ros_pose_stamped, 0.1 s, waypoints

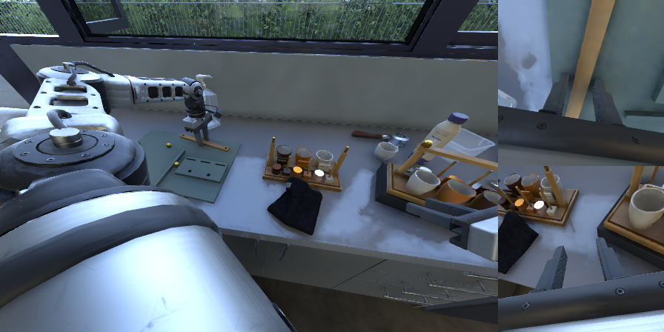R 502 -53 124, 40 71 -58, 87 -49 0, 41. L 335 606 22, 0 1 -100, -92 -40 0, 33. Base. Head 48 45. Camera 95 60 439, 48 52 -71, 74 -67 0
right_pose: {position: {x: 0.5022, y: -0.0532, z: 0.1235}, orientation: {x: -0.765, y: -0.450, z: -0.397, w: 0.233}}
right_gripper: {position: 0.0410}
left_pose: {position: {x: 0.3355, y: 0.6061, z: 0.0222}, orientation: {x: -0.836, y: 0.549, z: 0.000, w: 0.003}}
left_gripper: {position: 0.0329}
base: {forward: 0.0000, left: 0.0000, turn_left: 0.000}
head: {pan: 0.831, tilt: 0.785}

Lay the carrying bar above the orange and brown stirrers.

right_pose: {position: {x: 0.5020, y: -0.0532, z: 0.1237}, orientation: {x: -0.764, y: -0.450, z: -0.398, w: 0.234}}
left_pose: {position: {x: 0.3355, y: 0.6061, z: 0.0242}, orientation: {x: -0.836, y: 0.549, z: 0.000, w: 0.003}}
left_gripper: {position: 0.0089}
head: {pan: 0.825, tilt: 0.781}
